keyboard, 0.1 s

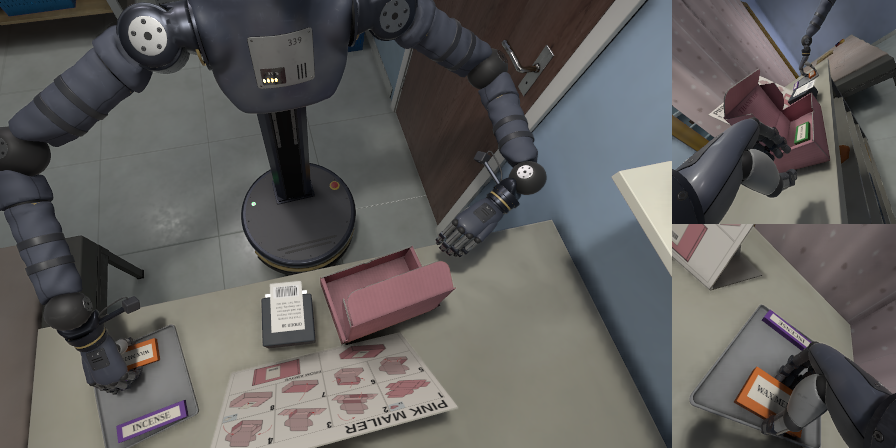R -435 895 16, 0 100 0, 34 0 -94, 50, tips 15 -6 124, 21 58 126, 4 60 125, -13 58 122, -28 90 109. L 299 796 299, -30 93 -23, 73 38 57, 25, tips 15 -27 124, 21 -67 125, 4 -67 125, -12 -67 121, -27 -69 109. Base. Camera 1739, 3 92 39, 100 -4 0

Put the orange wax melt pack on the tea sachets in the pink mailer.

R> x16 thumb 0 4 0 index 0 -2 0 middle 0 -1 0 ring 0 -1 0
